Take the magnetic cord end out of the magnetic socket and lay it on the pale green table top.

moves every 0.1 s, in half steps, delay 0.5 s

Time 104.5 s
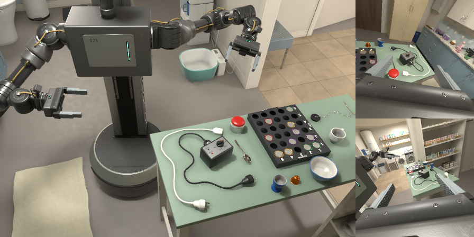C547 R419697461600507504504500400110e312731491 L571695518467529410406481528110e559705628

hold
B500500504
B500500516
B500500532
R503500501 L502500504 B500500547
B500500558
R503500501 L502500504 B500500566
B500500570
B500500571
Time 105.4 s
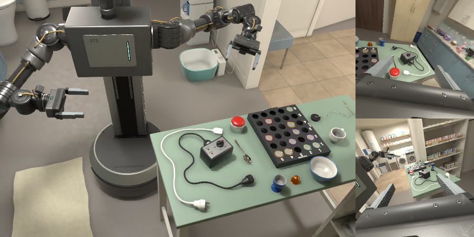C547 R422697461600507507507500400110e313731489 L572695522470529409405481525110e559705631

B500500569
B500500562
B500500553
B500500539
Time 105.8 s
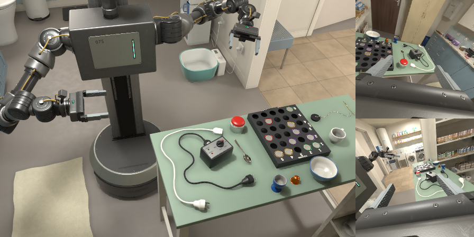C547 R443697461597507524525500403110e329731471 L580695549487529405402481508110e547705651

B500500525
L498500496
R496500497 L500500496
hold
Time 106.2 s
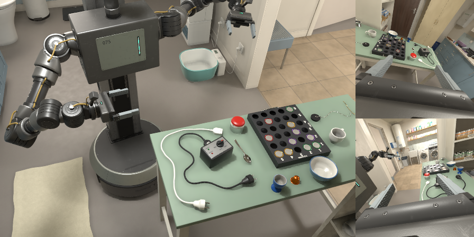C547 R466697466590507543543500410110e353731452 L582695579506529404402481488110e529705673

hold
hold
R503500501 L501500497
R510506501502506504500 L497502481502504499500
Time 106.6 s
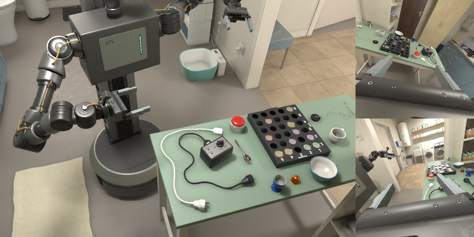C547 R472697469587507549549500413110e363731446 L581695588512529405403481482110e521705681

R519514501502512508500 L493506458505508497500
R531522503502520512500 L491510434507512496500
R542528502503526514497 L490514416509514495493
R549532502504528516500 L488516404511516494500
R551534501505532518490 L486516396511518491476
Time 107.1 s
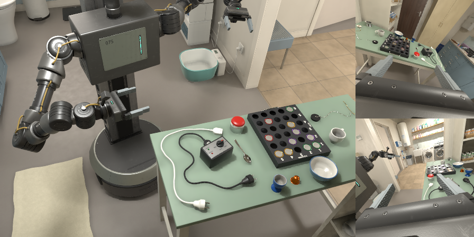C547 R472697468587507548549500413110e363731446 L582695588511529405403481483110e522705681

R551536501503532519500 L486516391511520491500e601472447
R550536500504534520493 L485518390512520493481e604470436
R552536499504534520500 L485518390512520493500e605464426
R552536499504534520492 L486520391512518493481e597466419
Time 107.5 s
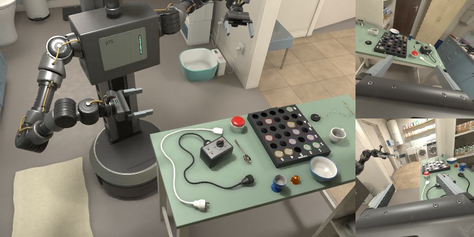C547 R479702469593514535535506406110e368732446 L580697573504534406402485490106e535702676

R550536500503532519500 L487518393511518491500
R550536500505532518493 L487520393511518491481
R550536500506534519500e589442487 L486520391511520491500
R547536499504534520493e593416485 L487520393512520493482
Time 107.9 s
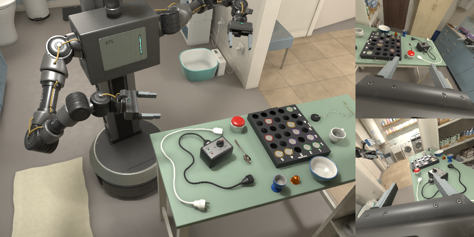C547 R488708469595524518515511402093e376731444 L578700554494540409401490501072e551697668

R547534499503534519500e593398487 L485522394512518493500
R547536499503532519493e597392497 L486524396511518491484
R546534497504532520500e607390512 L485524394511518491500
R545534498504532520500e610394526 L483526395511518491492
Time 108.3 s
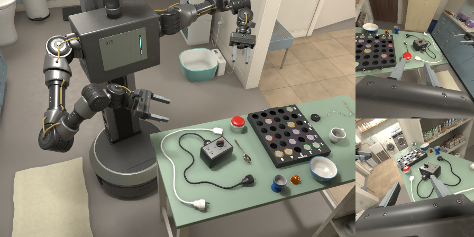C547 R499716469593536497491515402078e393726442 L575704532485549414401494514039e570690650

R546536500504534520500e614388540 L483528395511518491500
R543536499504534520500e607384553 L484530397511520491500
R543536499504534520500e600396566 L483532400512520493500
R543536499506534519497e596422575 L481536399512518493500
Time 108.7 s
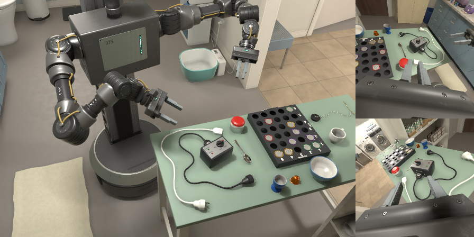C547 R509723469585548478467515407064e411708441 L572709511476557421404497527007e584684626

R541536500506534519500e590448580 L480540401511518491500
R540536503506532519500e582462583 L479546404511518491500
R534532504504528516500e570474578 L480544418510516492500
R528526505503524514500e557484569 L482542434508514493500
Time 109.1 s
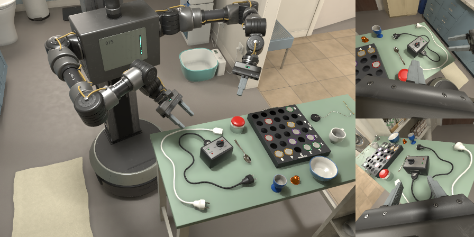C547 R519731469568561460442511419064e437682452 L569716487468565431409500542000e590679593

R519520505503518510500e541492553 L487532457506510494500
R514512504501512506500e526490538 L491524471504506495500
R505506502 L495512487
L497504495
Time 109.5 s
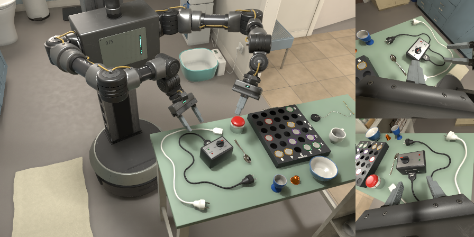C547 R527738469551570449426505433061e450674464 L565723469463572440415500552000e589678573

hold
hold
hold
R506512494e507498508 L495512491
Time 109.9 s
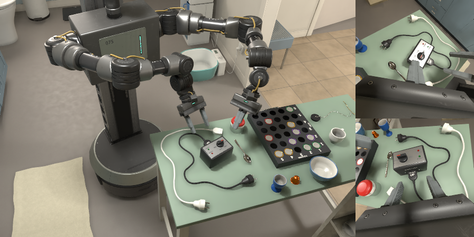C547 R531743469538574444417500444061e459671476 L563730459462576447419500559000e584678558

R514524488500500500494e509500511 L489526483
R522534481e510514510 L485540476
R524540478500500500489e505534502 L484546475
R523544476e508550498 L485550476
R520542475e503554494 L488548482
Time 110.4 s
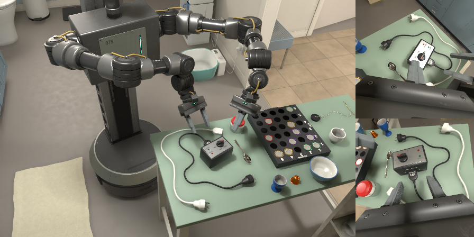C547 R531743470538574444417500444061e459671476 L562730459462576447419500559000e584678558

R518534479e502546495 L491542487
R513528482e500534496 L495534491
R509518488e499522498 L498522496
R505510493e499514498 L500512500
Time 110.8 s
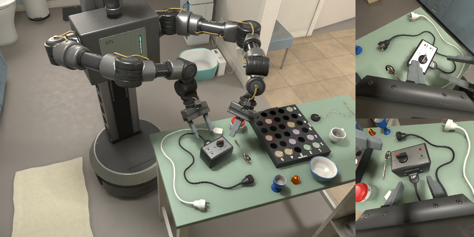C547 R535749466538574444417500444061e461674477 L560737454462576447419500559000e583681554

R503506496 L499514503
hold
hold
R502500499500500500474
